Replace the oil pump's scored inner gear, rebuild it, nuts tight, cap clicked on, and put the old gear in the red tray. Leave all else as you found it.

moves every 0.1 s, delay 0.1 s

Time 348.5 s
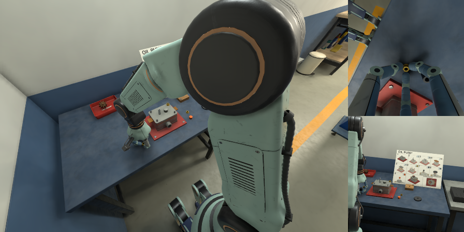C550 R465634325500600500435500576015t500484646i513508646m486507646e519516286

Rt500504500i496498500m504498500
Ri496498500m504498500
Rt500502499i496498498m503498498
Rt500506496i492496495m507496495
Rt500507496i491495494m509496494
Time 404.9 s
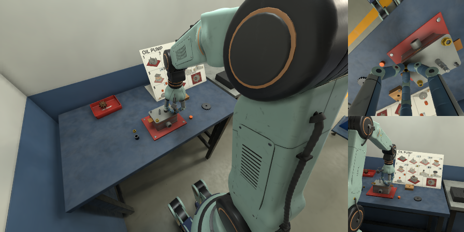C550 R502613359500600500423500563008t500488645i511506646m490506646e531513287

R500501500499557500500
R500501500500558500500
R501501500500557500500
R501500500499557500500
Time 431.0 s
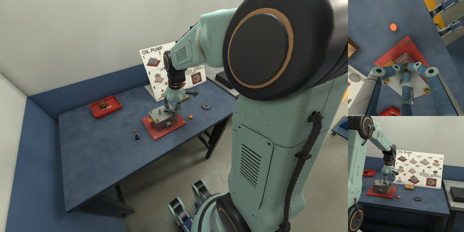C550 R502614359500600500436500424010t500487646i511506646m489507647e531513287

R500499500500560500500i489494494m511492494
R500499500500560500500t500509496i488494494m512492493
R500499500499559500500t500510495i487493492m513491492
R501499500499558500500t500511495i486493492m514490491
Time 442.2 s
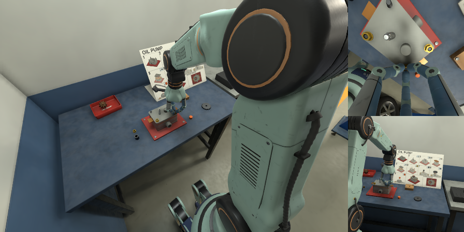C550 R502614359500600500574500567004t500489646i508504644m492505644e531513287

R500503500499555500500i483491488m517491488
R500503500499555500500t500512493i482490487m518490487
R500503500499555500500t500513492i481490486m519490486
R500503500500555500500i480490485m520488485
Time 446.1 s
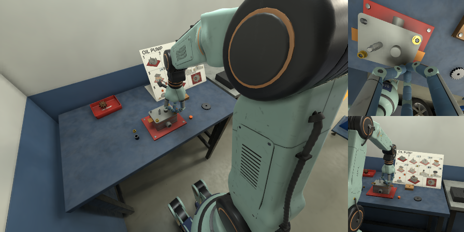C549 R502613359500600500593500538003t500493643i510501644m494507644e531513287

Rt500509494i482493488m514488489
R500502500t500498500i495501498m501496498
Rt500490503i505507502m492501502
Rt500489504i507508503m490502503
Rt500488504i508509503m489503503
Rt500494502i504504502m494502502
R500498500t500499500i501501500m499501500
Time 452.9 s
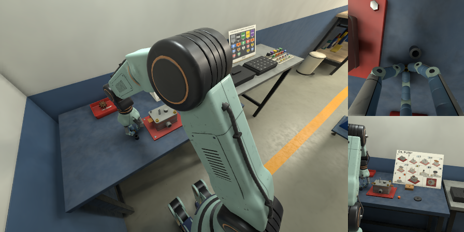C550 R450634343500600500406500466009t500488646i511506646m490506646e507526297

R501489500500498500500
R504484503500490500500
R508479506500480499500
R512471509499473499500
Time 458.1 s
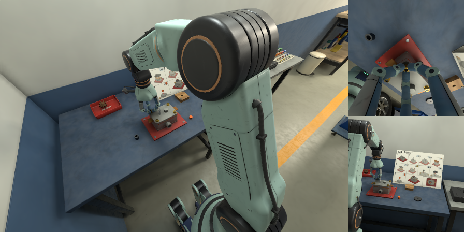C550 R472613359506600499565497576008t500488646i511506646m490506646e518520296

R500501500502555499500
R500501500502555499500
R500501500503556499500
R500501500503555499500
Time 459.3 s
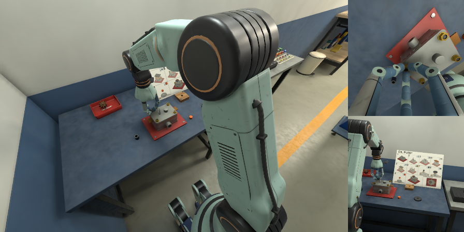C550 R472613359506600499577495436008t500488646i511506646m490506646e518520296

R500495500498453501500t500499500i501500500m499501500
R500489499497442501500t500497500i503501500m498502500
R500486499497440501500t500496500i504501500m497503500
R500491500497441501500t500496500m496502500
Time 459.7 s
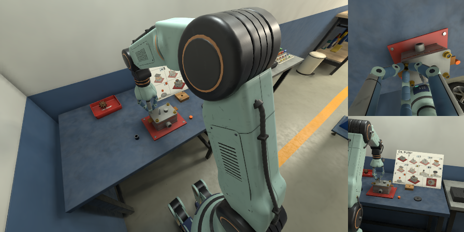C550 R472611359506600499599494490011t500486646i512507646m489506646e519520295

R500497501497441501500t500497500i502502500m497502500
R500499501497440501500m498501500
R500500500497441501500
R500500500497441501500
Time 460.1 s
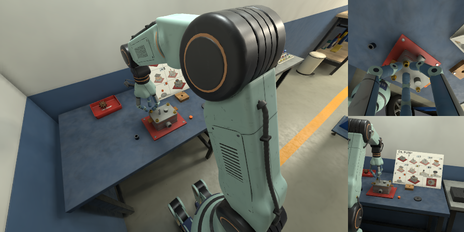C550 R472608359506600499570497572020t500482646i515509646m485509646e519520295

R500500500497441501500
R500500500497441501500
R500500500497441501500
R500500500497441500500
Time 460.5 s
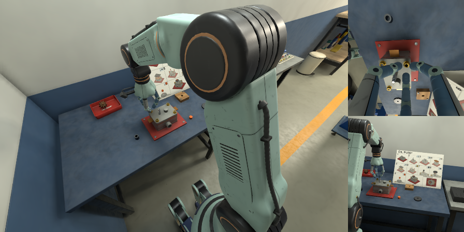C550 R472608359505600499488501599020t500482646i516509646m485509646e519519295

R500500500497440500500
R500501500496440501500
R500500500496441501500
R500500500497441501500
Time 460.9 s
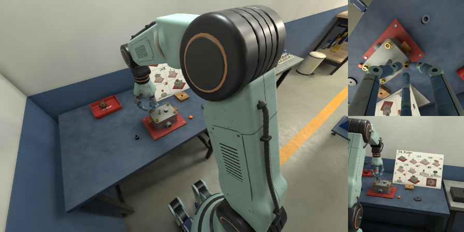C550 R472608359506600499415506552020t500482646i516509646m485509646e519520295

R500500500497441501500
R500500500497440501500
R500501500497440501500
R500505500497441501500
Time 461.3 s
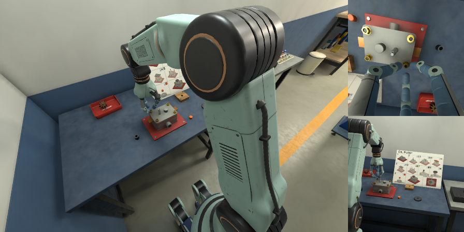C550 R472608359506600498406505466020t500482646i516509646m485509646e519520295

R500510500497441501500
R500512500497441501500
R500510500498445501500
R500506500499466501500
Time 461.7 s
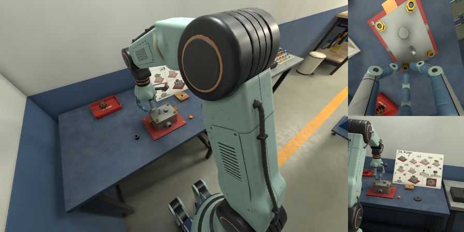C550 R472612359506600498467500405020t500482646i516509646m485509646e518520296

R500502500500488500500
R500500500500498500500
hold
hold
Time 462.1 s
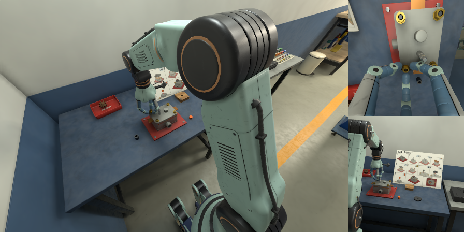C550 R472613359506600499498499400020t500482646i516509646m485509646e518521296

R500500500500502500500t500505500i496498500m504498500
R500500500500508500500
R500500500501528500500t500505500i496498500m504498500
R500500500503548499500t500502499i498498499m502499499
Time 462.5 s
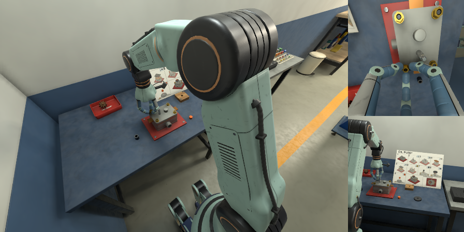C550 R472613359506600499495499400016t500484647i514508647m486508646e518521296

R501500500503557499500t500510495i488493493m512493493
R500500499503559499500t500518489i477487484m522487484
R500500499503559499500t500523486i473485479m526484479
R500500500503558499500t500523486i474485479m526485479
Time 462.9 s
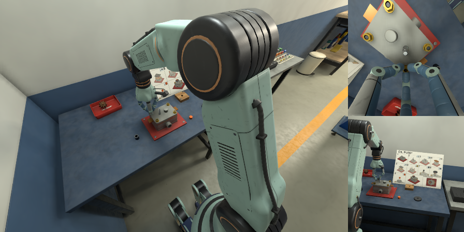C550 R472614359506600499424504435008t500487646i510506645m490506645e518520296

R500499500503558499500t500524485i474484479
R500499500503559499500i475484480m525486481
R500499500503560499500m525486480
R500499500503559499500
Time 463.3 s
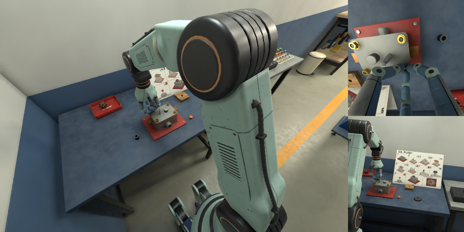C550 R472614359506600499402506518005t500488645i508506644m491505644e518520296

R501499500503558499500
R501499499503559499500t500523485i476485480m525485480
R501500499503560499500
R500500499503559499500
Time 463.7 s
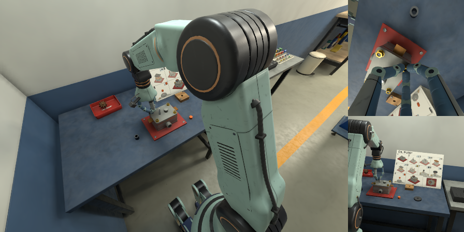C550 R472614359506600499453504588006t500488645i509505644m491506645e518521296

R500500499503559499500t500522486i476485481
R500500499503559499500
R500500499503559499500
R500500498503559499500
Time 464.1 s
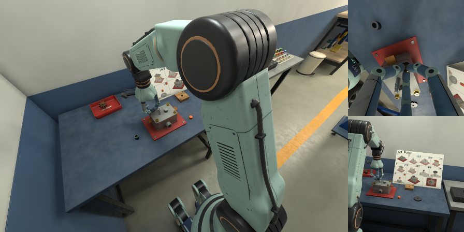C550 R472614359506600499538499592006t500488645i509505644m491506645e518521296

R500500498503559499500
R500500499503558499500
R500500499503559499500
R499500499503559499500i474487481m524483480
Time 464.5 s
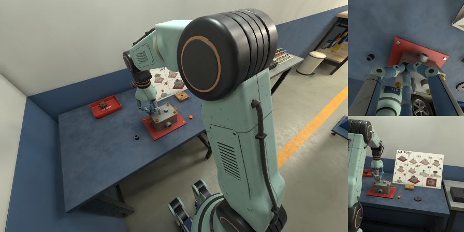C550 R472614359506600499596495528007t500488645i510505645m491507645e518521296

R499500499503559499500
R500500499503554499500
R500500499502534499500
R499500499501512499500
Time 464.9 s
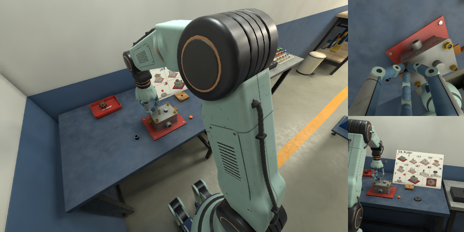C550 R472614359505600499584495445007t500488645i510505645m491506645e518520296

R499500499500502500500
hold
Rt500521487m523482481
R500499499t500516490i480490486m518486486
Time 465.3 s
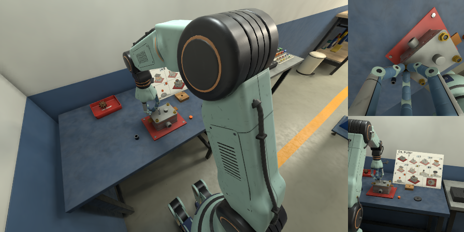C550 R472614359506600499577495436007t500488645i510505645m491506645e518520296

R500497499t500506497i493496496m507495496
R499495499500495500500t500499500i501500500m500501500
R499493500499475500500t500498500i502502500m498502500
R500492500497453501500t500497500i502501500m497502500
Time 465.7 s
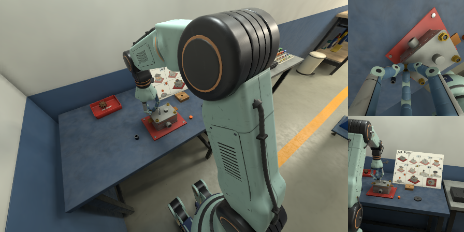C550 R472613359506600499579495438010t500487646i512506646m490506646e518520296

R500492500497443501500t500498500i502501500
R500491500497441501500t500498501i503502501m497501501
R500494500497441501500t500498501m497501501
R500498500497441501500m497501501
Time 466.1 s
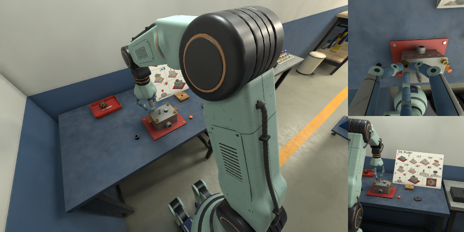C550 R472609359506600499599494513015t500484646i514507646m487508646e519520295

R500500500497441501500t500498500i501501500
R500500500497440501500i501501500
R500500500497441501500
R500500500497440501500
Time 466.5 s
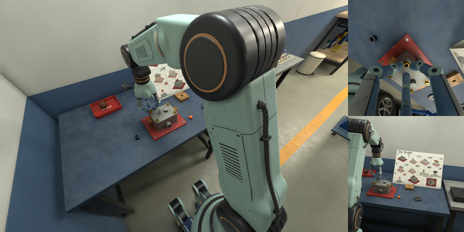C550 R472609359506600499552498585020t500482647i515509646m485509646e519520295

R500500500497440501500m499500500
R500500500497441501500
R500500500497441501500
R500500500497441500500
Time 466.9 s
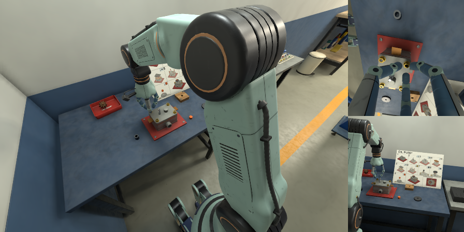C550 R472609359505600499466503594021t500482646i516509646m484509646e519519295

R500500500497440500500
R500500500497440501500
R500500500497441501500
R500500500497441501500
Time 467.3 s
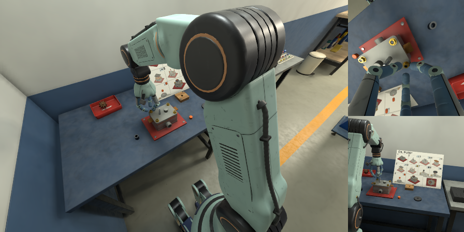C550 R472609359506600499405506532021t500482646i516509646m484509646e519520295

R500500500497441501500
R500501500497441501500
R500505500497441501500
R500510500497442500500
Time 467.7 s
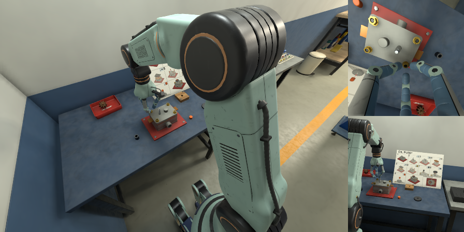C550 R472609359505600499416504446021t500482646i516509646m484509646e519520295

R500512500497440501500
R500510500497445501500
R501506500499466501500
R500502500500487500500
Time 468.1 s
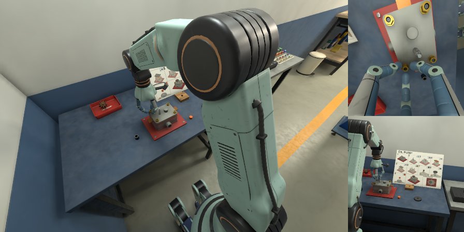C550 R472613359506600498487499401021t500482646i516509646m484509646e518521296

hold
hold
R500500500500503500500t500505500i496498500m504498500
R500500500500508500500
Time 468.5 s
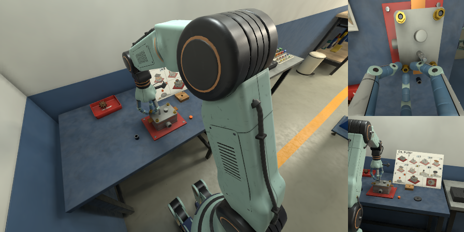C550 R472614359506600499498499400021t500482646i516509646m484509646e518521296

R500500500501527500500t500505500i496498500m504498500
R500500500503548499500t500501500i499499500m501500500
R500500500503557499500t500507496i492495495m508495495
R500500500503558499500t500515491i482490488m518489488
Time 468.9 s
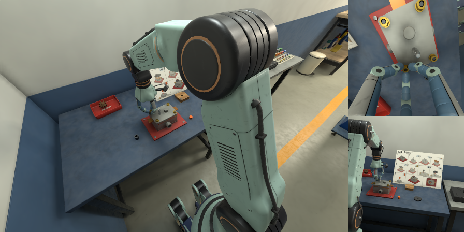C550 R472614359506600499459501409013t500485647i512507647m488507647e518521296

R500500500503559499500t500523486i474486480m526484480
R500500500503559499500t500523485i473484479m526484479
R500499500503559499500t500523485i474484479
R500499500503559499500i475483479
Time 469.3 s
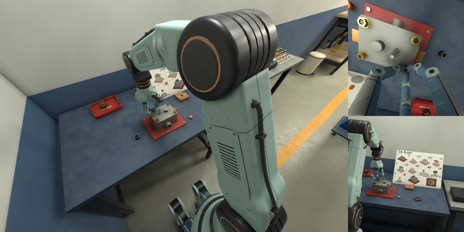C550 R472614359506600499404505474006t500488645i508506644m491504644e518521296

R500499500503559499500m525486480
R500499500503559499500i476483480
R501499500503558499500
R501499500503559499500
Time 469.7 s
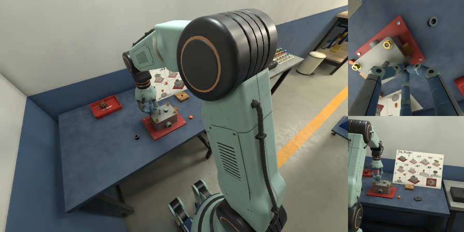C550 R472614359506600499419505559005t500488645i508506644m491505644e518521296

R501499499503559499500
R501499499503559499500
R501499499503559499500
R501499499503560499500
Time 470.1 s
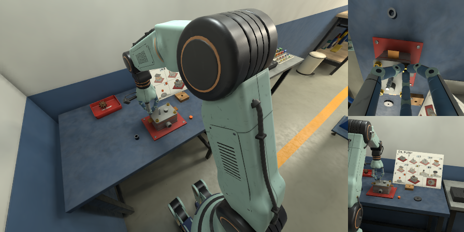C550 R472614359506600499494501600006t500488645i508506644m491505645e518521296

R500500498503558499500i476483480m526484479
R500500498503559499500
R500500498503558499500
R500500499503559499500t500521487i474486479m525484479
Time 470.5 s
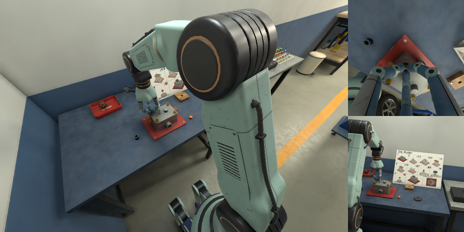C550 R472614359506600499574496567003t500490644i508504644m492505644e518521296

R500500499503559499500
R500500499503560499500
R500500499503559499500i472487478
R500500499503554499500
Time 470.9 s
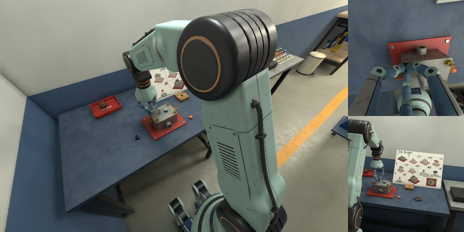C550 R472614359506600499600494495005t500490645i510503644m493507644e518521296

R500500500502535500500i472488478m523482479
hold
Rt500519488i474489481m521483482
Rt500514492i479492487m515486488
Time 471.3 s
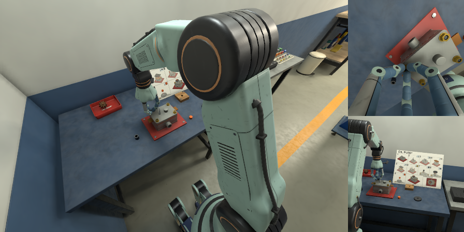C550 R472614359505600499577495437006t500489645i510505645m492507645e518520296

R500500499t500511494i484493490m512490491
R500498499t500504498i494497497m505497497
R499496499500496500500t500499500i501500500m500501500
R499494499499475500500t500498500i503501500m499502500
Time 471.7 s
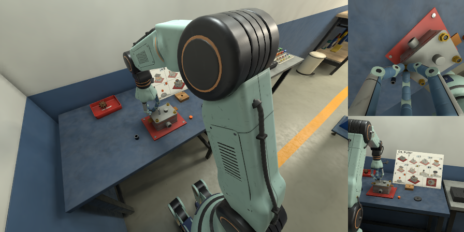C550 R472614359506600499577495437008t500487646i511505645m490506645e518520296

R500492500497453500500t500498499m498502499
R500491500497443501500m498502500
R500491500497441501500t500498501i502502501m497501501
R500494500497441501500t500498501i502502501m496501501
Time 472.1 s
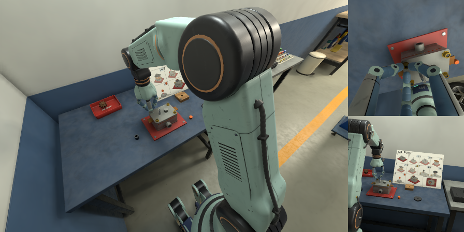C550 R472611359506600499599494490013t500485645i513506645m489508645e519520295

R500498501497441501500t500498501i502502501
R500500501497440501500t500498501m497500501
R500500500497440501500
R500500500497441501500i501501500
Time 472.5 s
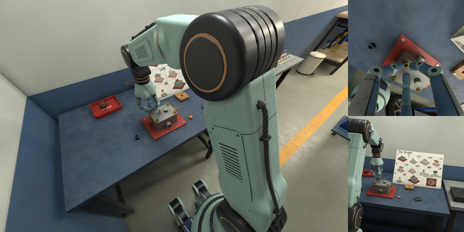C550 R472609359506600499569497572019t500483646i515508646m485509646e519520295

R500500500497441501500
R500500500497441501500
R500500500497440500500
R500500500497441500500
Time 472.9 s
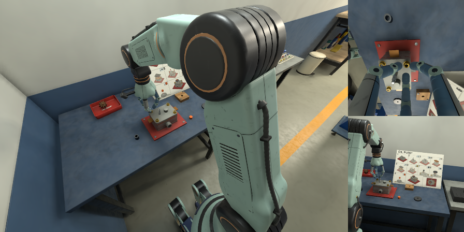C550 R472609359505600499488502599021t500482647i516509646m484509646e519520295

R500500500496441501500
R500500500496441501500
R500500500497441501500
R500500500497441501500
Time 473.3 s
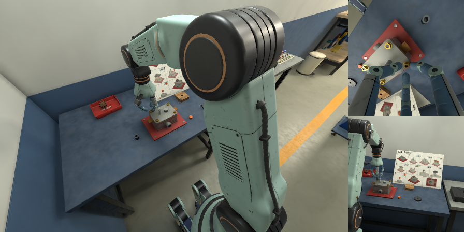C550 R472609359506600498415506552021t500482647i516509646m484509646e519520295

R500500500497440501500
R500500500497440501500
R500501500497441501500
R500505500497441501500
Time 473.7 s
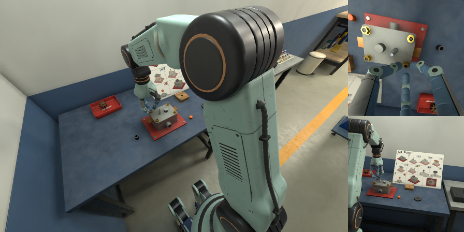C550 R472609359506600499406505466021t500482647i516509646m484509646e519520295

R500510500497441501500
R500511500497441501500
R500510500498445501500
R500506500499466501500
